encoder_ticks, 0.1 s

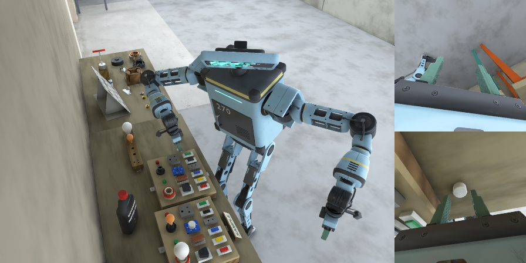R joints 84 62 -102 131 -107 73 -83, 265 -243 42, -19 8 -98, -44 -90 1, 43. L joints 66 106 -80 100 96 -60 96, 249 646 107, 0 1 -100, 97 24 0, 68. Torso joints 479. Base. Camera 1151 802 1258, -55 -55 -63, -70 72 -2
3002,2757,890,3539,825,2876,1100,43,2797,3258,1141,3181,3143,1368,3145,68,479,0,0,2048

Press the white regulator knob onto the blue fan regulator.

3001,2757,890,3538,822,2874,1099,43,2797,3258,1141,3181,3143,1368,3145,68,479,0,0,2048
